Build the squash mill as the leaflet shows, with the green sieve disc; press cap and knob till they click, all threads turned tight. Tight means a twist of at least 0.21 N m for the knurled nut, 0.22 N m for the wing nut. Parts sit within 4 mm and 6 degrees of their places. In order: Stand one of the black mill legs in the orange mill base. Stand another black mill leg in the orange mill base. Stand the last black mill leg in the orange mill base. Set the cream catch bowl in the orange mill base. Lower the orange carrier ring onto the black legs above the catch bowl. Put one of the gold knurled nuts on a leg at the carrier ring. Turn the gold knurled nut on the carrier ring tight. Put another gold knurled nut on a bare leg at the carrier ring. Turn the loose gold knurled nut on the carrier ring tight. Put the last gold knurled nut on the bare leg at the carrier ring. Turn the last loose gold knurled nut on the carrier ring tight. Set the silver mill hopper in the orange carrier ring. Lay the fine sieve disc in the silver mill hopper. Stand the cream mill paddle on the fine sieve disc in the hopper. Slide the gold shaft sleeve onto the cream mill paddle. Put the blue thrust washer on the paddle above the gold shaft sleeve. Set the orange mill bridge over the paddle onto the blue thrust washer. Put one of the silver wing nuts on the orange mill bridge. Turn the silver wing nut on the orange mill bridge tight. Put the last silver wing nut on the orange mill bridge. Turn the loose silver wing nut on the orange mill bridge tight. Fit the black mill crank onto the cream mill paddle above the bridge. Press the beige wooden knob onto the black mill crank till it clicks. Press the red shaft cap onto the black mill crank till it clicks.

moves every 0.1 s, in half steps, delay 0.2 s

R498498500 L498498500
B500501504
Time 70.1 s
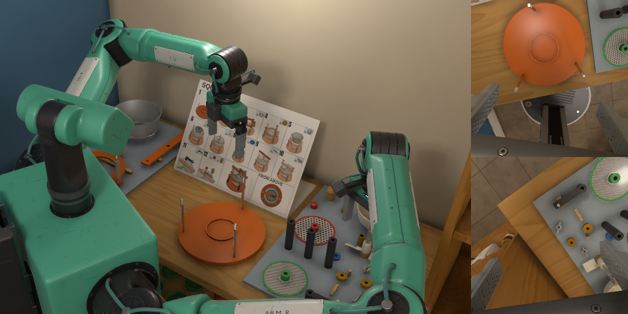C536 R574703468500600500445500583110e559662378 L498695537499600500555500417110e424653591

B500503514
B500506529
B499509543
L493500505 B499512555
B499514564
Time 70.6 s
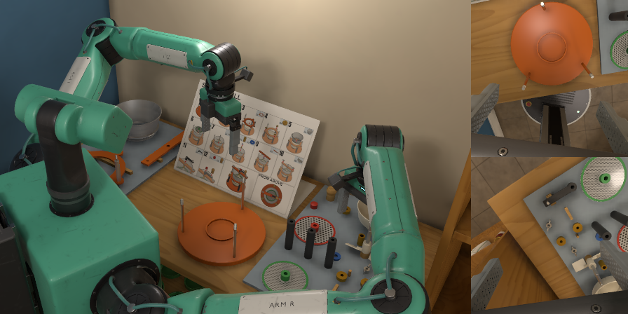C536 R572703478500600500440500580110e560662385 L492695542499600500560500420110e417653592

B499515572
B499516575
B499517578
B499516574
B498515570
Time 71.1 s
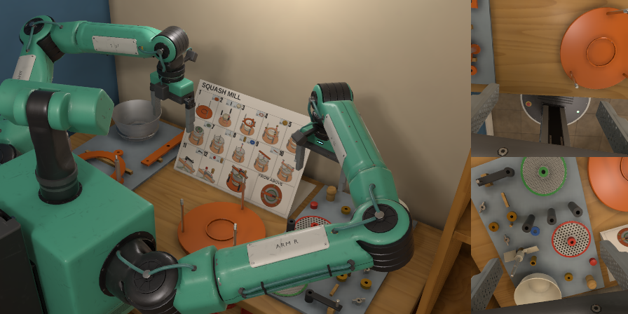C536 R553703521500600500422500563110e565662425 L460695563499600499577500437110e377653593

B499513560
B499511551
B500507537
R503500496 B500504523
hold
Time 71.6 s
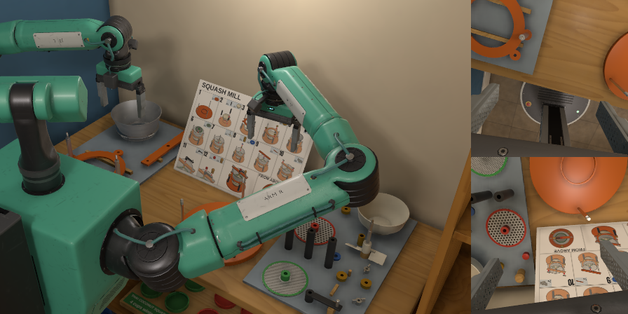C536 R527703554500600500410501544110e560662466 L427695575500600499589500455110e338653586

hold
hold
hold
hold
R505512487500512500500
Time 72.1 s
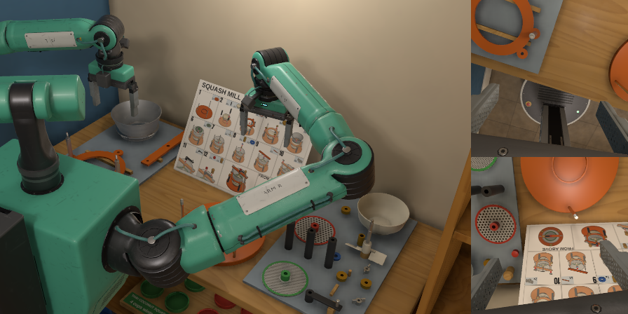C536 R524703557500600500409500542110e558662472 L424695576500600499591500458110e332653583

R514526472500524500460
R522536461500532500460
R524540460500536500460
R522542459500538500463
R522542459500538500500
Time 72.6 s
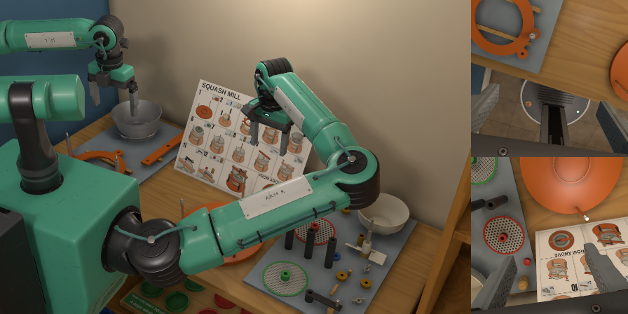C536 R528710551500600500420500560057e562666465 L424695576500600499591500458110e332653583

R522542459500538500500
R522542459500538500500
R522540459500538500500e510516459
R522542457500536500500
R522540457500536500500
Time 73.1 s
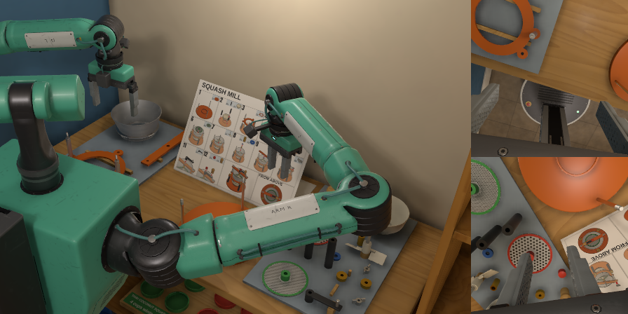C536 R533720542500600500442500582039e565671456 L424695576500600499591500458110e332653583

R522540459500538500500
R520542459500538500500
R520544461500536500500
R519546465498532500500
R516546472498528500500
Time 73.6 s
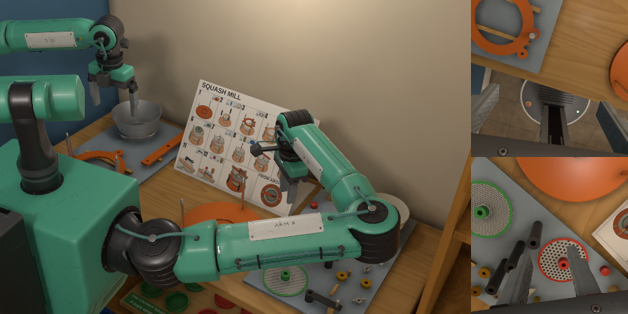C536 R540733531500600500476500597039e567678441 L424695576500600499591500458110e332653583

R508542481500516500500
R502532490
R499516496
R498504500500500498500
hold
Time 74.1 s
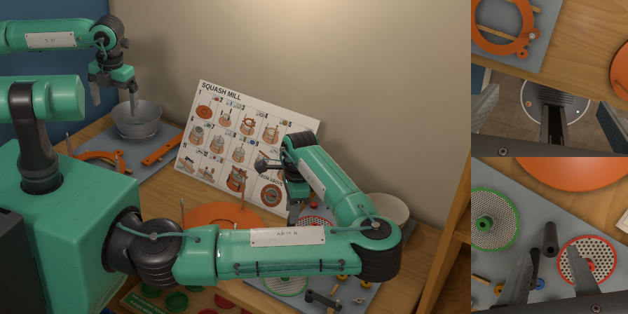C536 R543743526500600500488500599039e568682437 L424695576500600499591500458110e332653583

hold
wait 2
R496496499
R494494499
hold
hold
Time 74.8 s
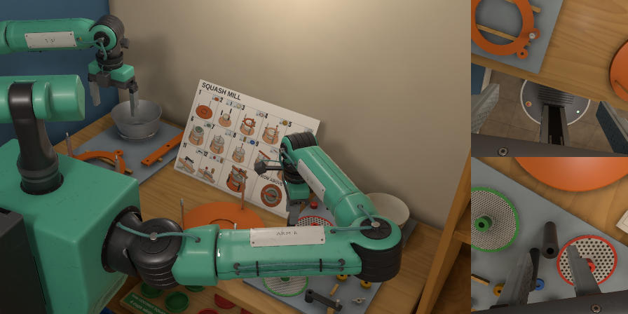C536 R542743527500600500488500599039e568682437 L424695576500600499591500458110e332653583

hold
R500518498e498496508
R500536498
R500540498
R498534500
R498526500
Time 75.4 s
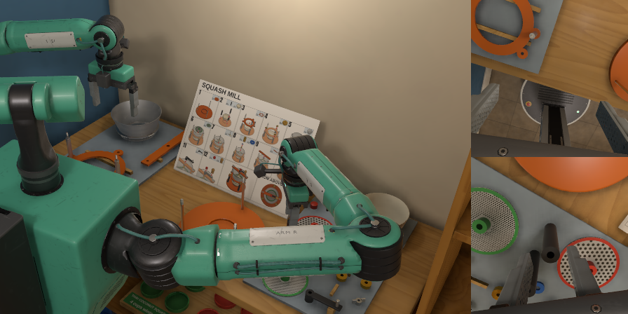C536 R542747527500600500488500599039e568682438 L424695576500600499591500458110e332654583

R498518498
R498510498
hold
hold
R498496500500500500461
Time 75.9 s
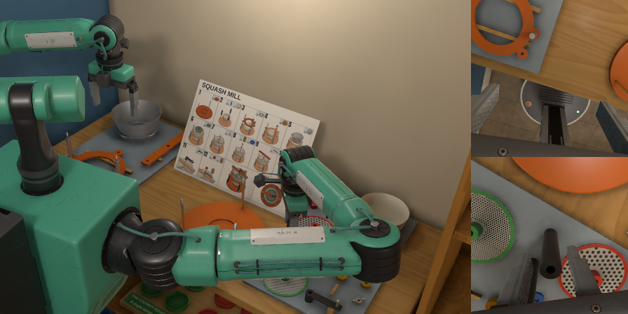C536 R543753527500600500488500599039e568684438 L424695576500600499591500458110e332653583

hold
hold
hold
hold
hold
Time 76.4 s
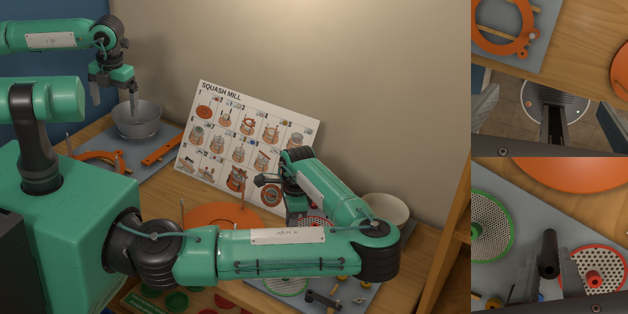C536 R543753527500600500488500599021e568684438 L424695576500600499591500458110e332653583

R498476500
R496454501
R486434511500502500500
R474426528500504500500
R462422548500506500500
R449426562500508500500e488452581
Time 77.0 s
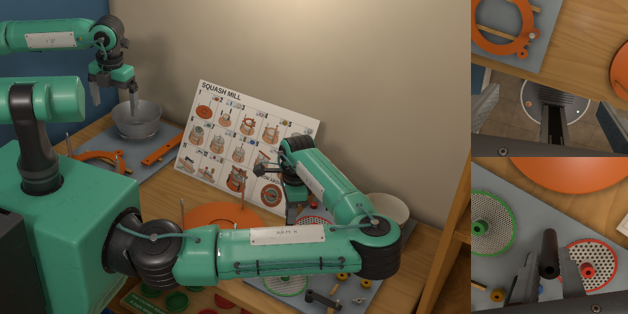C536 R540741529500600500490500599021e567681441 L424695576500600499591500458110e332653583

R444432569500510500500
R444434569500510500500
R444434569500508500500
R442432568500508500500
R444434567500510500500
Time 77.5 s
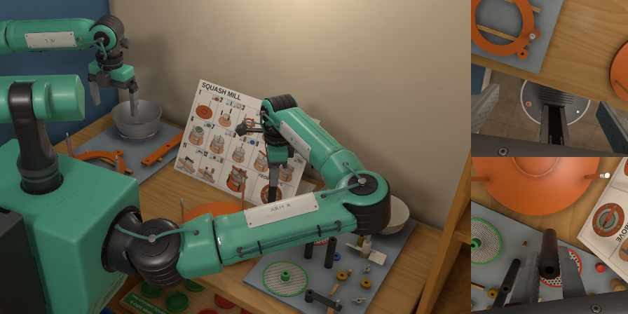C536 R529725545500600499497501600021e565671457 L424695576500600499591500458110e332653583

R449442562500510500500e463460574
R458458551502508500500e468468559
R466476538
R479498524502502500500
R490516510
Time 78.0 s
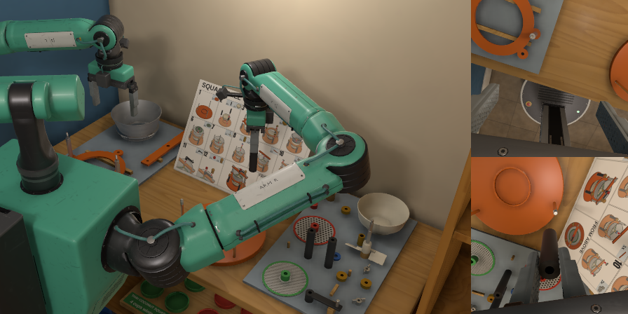C536 R516711562500600500505500600021e556661478 L423695576500600499591500458110e332653583

R498516502
hold
hold
R498498498
R496500497
R490512498
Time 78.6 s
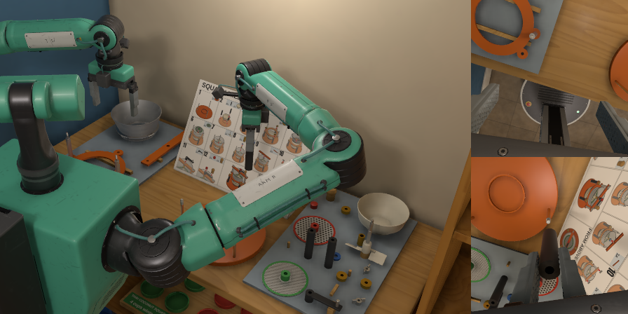C536 R515714563500600500505500600021e555662480 L423695576500600499591500458110e332653583

R482522499498500498500
R482528499
R486526497
R493522497
R496516497
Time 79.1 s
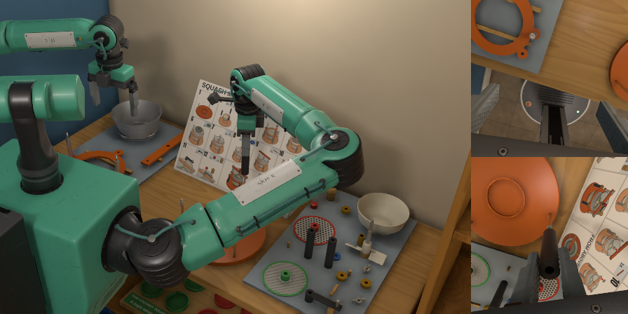C536 R512719564501600499505501600021e555663482 L423695576500600499591500458110e332653583

R498510498
R500508498
R500508498
R498508498
hold
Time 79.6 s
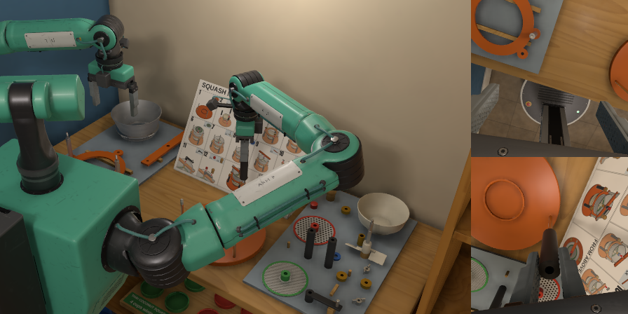C536 R511722564501600499505501600021e555665482 L423695576500600499591500458110e332653583

hold
R498498498
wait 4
R501500496
hold
hold
R498498498
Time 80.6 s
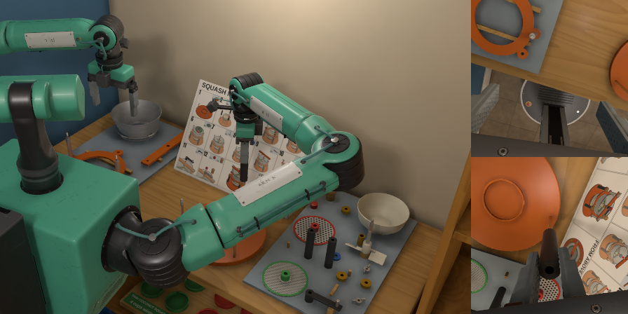C536 R511724563501600499505501600021e556665482 L423695576500600499591500458110e332653583

hold
R498508498
R498526498
R499546496e500514508
R499556496
R501580496
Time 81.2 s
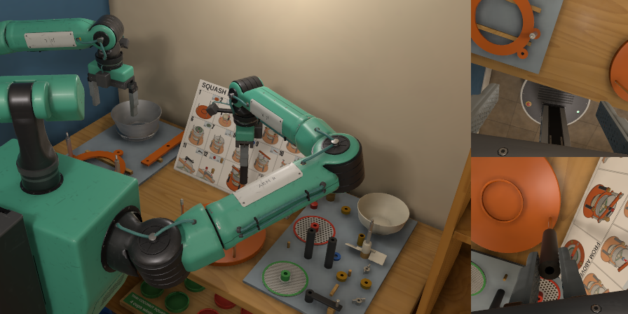C536 R511726563501600500505500600021e556666482 L423695576500600499591500458110e332653583

R500566498
R499558496
R499556494
R499548496
R499538496
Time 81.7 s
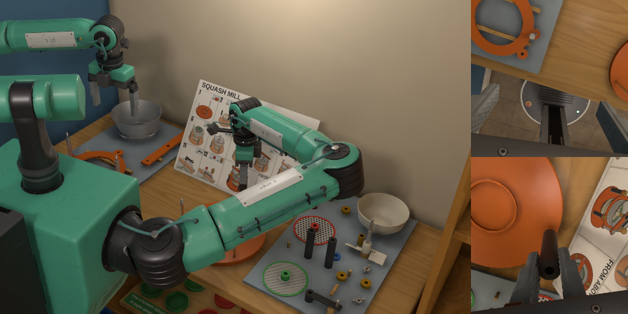C536 R511744564501600500505500600021e557674484 L423695576500600499591500458110e332653583

R499526496
R499518496
R499510496
R499504496
hold
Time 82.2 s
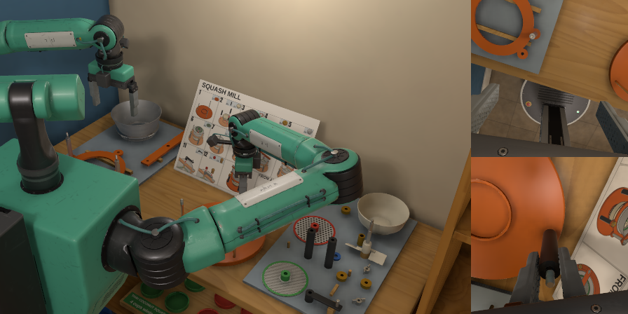C536 R511751564501600500505500600021e557677485 L423695576500600499591500458110e332653583

hold
R498498498500500500500
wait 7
R498498498500500500518
hold
hold
hold
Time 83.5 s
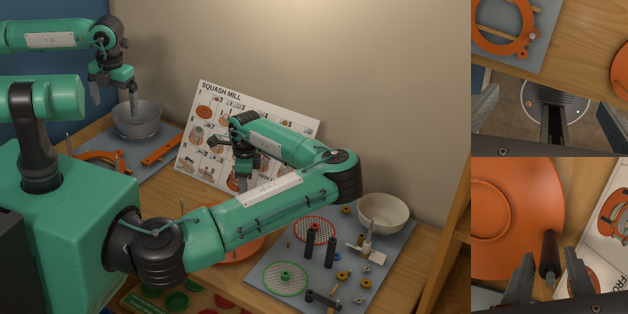C536 R511751563500600500505500600039e557677485 L423695576500600499591500458110e332653583

R500494498
R501476496
R501454494
R506436491498500500500
R511428486
R518438479500498502500
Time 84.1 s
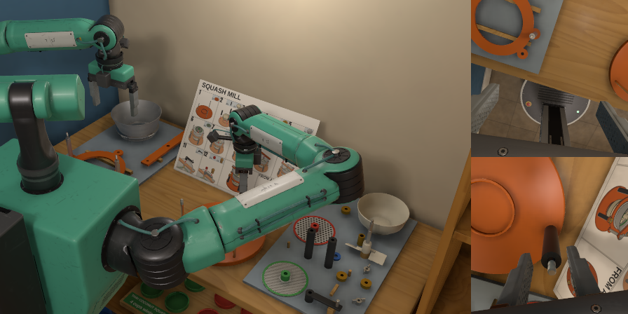C536 R512745563500600500505500600039e557676484 L424695576500600499591500458110e332653583

R525458474501496504500
R533480466501496506500
R541492457498494508500e520506447
R553500445498494510500e523510433
R567504436498494508500
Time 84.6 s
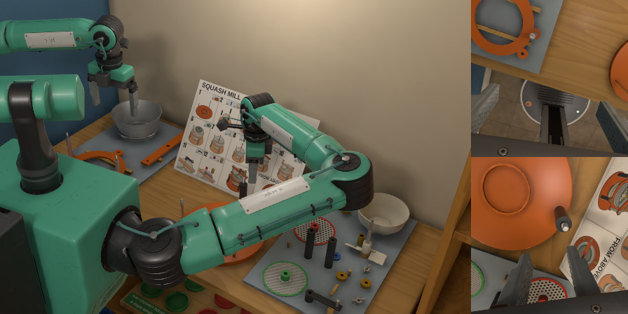C536 R518734556497600499502501600039e560672475 L423695576500600499591500458110e332653583

R576506425500494508500
R576506423500492508500
R576506423500492510500
R578506425498492510500
R578506425498492510500
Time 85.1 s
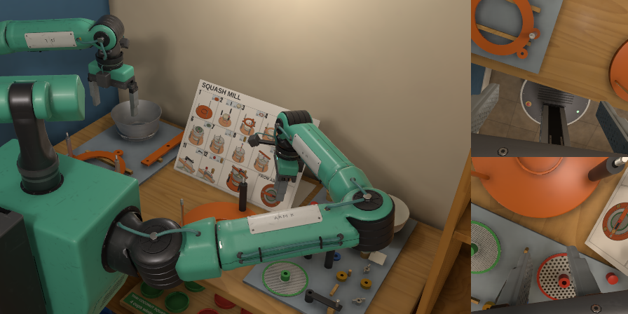C536 R538736537488599499495501600039e567679447 L424695576500600499591500458110e332653583

R573506427500492508500e499518420
R561514436500494508500
R546520450501496506500
R528528471
R511526488
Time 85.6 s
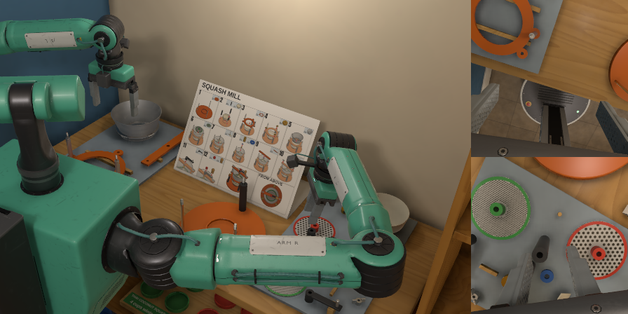C536 R555739521480598498489500599039e567684430 L424695576500600499591500458110e332653583

hold
R498502500
hold
hold
R492516498500498500500
R488534500
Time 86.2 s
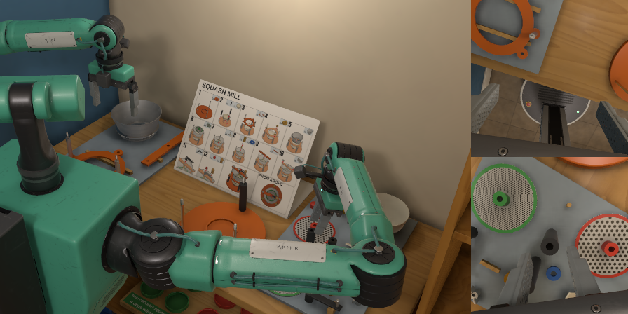C536 R557743518479598498489500599039e567687426 L424695576500600499591500458110e332653583

R488538500
R490530498
R493522497
R493516497
R494508499
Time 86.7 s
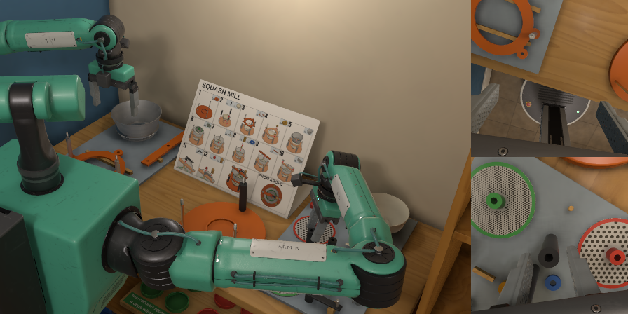C536 R556750519479598498488500599039e567688427 L424695576500600499591500458110e332653583

hold
hold
R498496500500500500461
hold
hold
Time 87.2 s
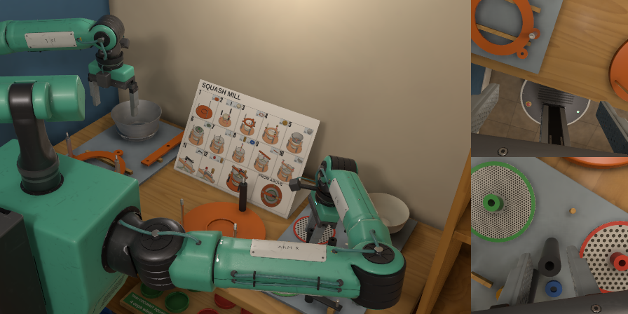C536 R555753518479598498488500599039e567689427 L424695576500600499591500458110e332653583

hold
hold
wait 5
R496476499
R494452499
R482434499500492498500
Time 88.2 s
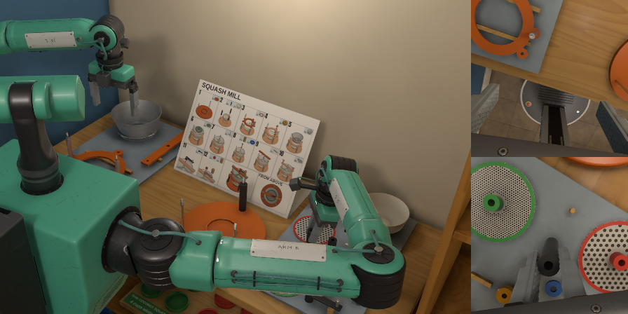C536 R555753518479598498488500599021e567688427 L424695576500600499591500458110e332653583

R465430499500482498500
R445434500500472498500e501474518
R433440499500466498500
R425444500500462498500
R423448497498462500500
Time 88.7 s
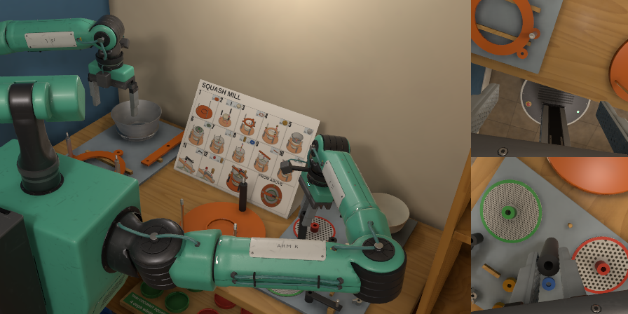C536 R547737518481598495474499597021e567685428 L424695576500600499591500458110e332653583

R423448497498462500500
R425448498500462500500
R425448498500462502500
R425450498498462502500
R425450500498462502500e494464554
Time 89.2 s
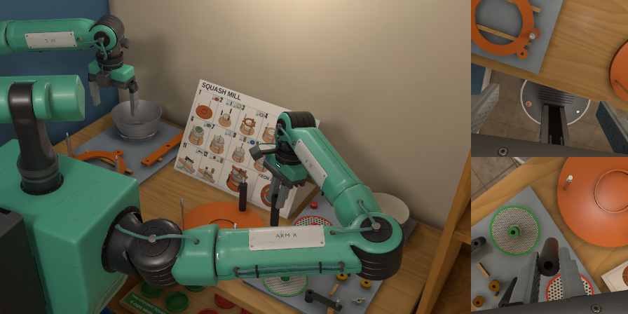C536 R528724518485598489443500582021e567679436 L424695576500600499591500458110e332653583

R427450500498462502500e492460553
R435462498500464502500
R445478498500470502500
R464500497500482502500
R482516499
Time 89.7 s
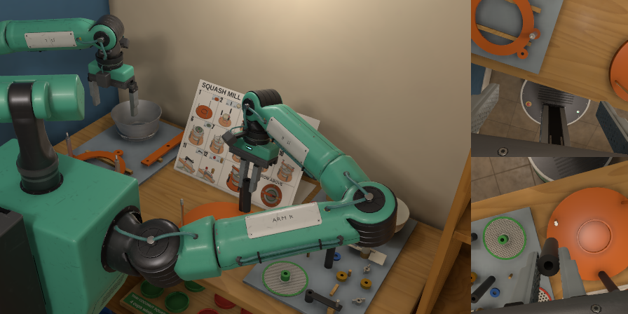C536 R509713518489598483418501557021e565670450 L423695576500600499591500458110e332653583

R494516499
R498506498
R498498498500500500500
R498498498
R496500497
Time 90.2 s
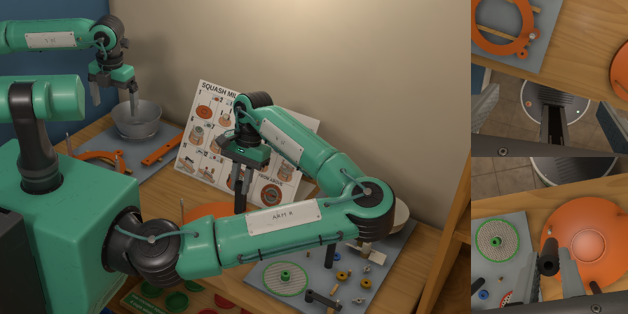C536 R507715518489598483416500554021e565671452 L424695576500600499591500458110e332653583

R494510489
R489520482
R489524482
R492522488
R495518493
R496512497
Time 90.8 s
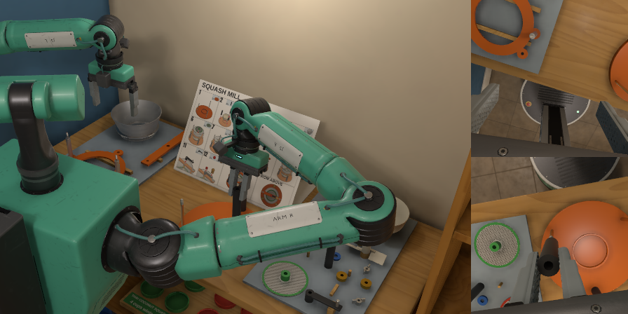C536 R506719516489598483416500554021e566673450 L424695576500600499591500458110e332653583

R498508498
R498508500
R498508498
R496508497
hold
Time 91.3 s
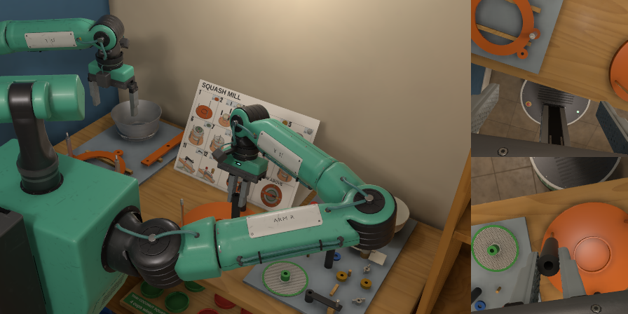C536 R506723515489598482416500554021e566674450 L424695576500600499591500458110e332653583

R498500500
hold
hold
R498518498e500500502
R498538498
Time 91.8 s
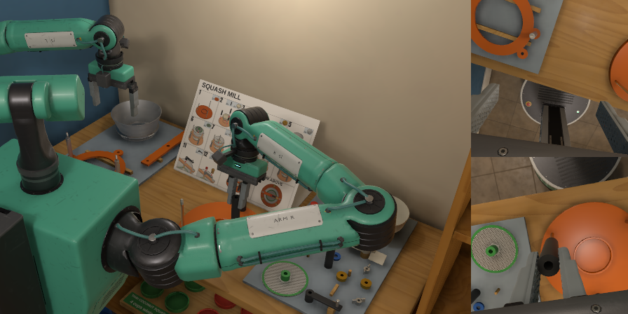C536 R506724515489598482416500554021e566675450 L424695576500600499591500458110e332653583

R498552498
R498556498
R498558498
R498558498500500498500
R498558498e500516512
